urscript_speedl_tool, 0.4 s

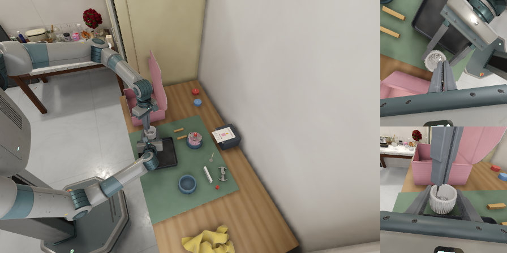R -173 938 663, -14 35 93, 99 0 14, 65. L -184 882 644, -3 99 -13, -58 -12 -81, 3. Base. Camera 989, 5 80 60, 100 -6 0

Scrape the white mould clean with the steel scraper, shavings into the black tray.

speedl(in_tool([0.000, 0.000, 0.000, 0.00, 0.00, 0.00]), a=5) # right
rq_move(144) # right
speedl(in_tool([-0.022, -0.003, 0.008, 0.00, -0.02, 0.21]), a=5) # left
rq_move(255) # left
set_base([0.000, 0.000, 0.000])
